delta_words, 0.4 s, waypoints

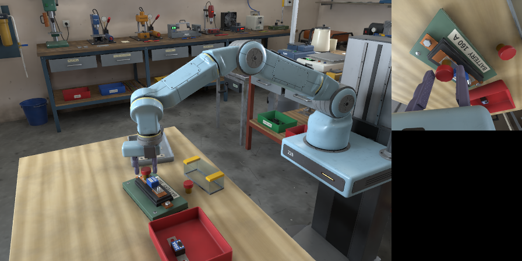R -135 470 767, 0 100 0, 100 0 7, 40. Base. Camera 1399, -1 42 91, 100 2 0

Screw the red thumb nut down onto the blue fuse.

R left 7 down 1 away 13 ccw 45 B500500500
